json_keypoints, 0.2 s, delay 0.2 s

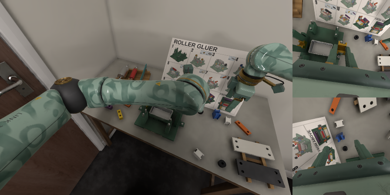R 497 -358 131, 0 0 -100, -90 44 0, 73. L 465 -146 172, 55 -27 -79, -43 -90 0, 22. Base. Head 0 49. Camera 167 -1 535, 66 0 -75, 0 -100 0
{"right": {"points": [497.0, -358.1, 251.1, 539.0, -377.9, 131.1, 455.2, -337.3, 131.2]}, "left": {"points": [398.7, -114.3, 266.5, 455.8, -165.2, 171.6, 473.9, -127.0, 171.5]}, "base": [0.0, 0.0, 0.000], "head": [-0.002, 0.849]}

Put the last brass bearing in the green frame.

{"right": {"points": [496.9, -358.1, 251.2, 538.9, -377.9, 131.2, 455.1, -337.3, 131.3]}, "left": {"points": [398.4, -114.2, 250.8, 460.4, -155.0, 155.9, 468.9, -136.9, 155.8]}, "base": [0.0, -0.2, 0.000]}
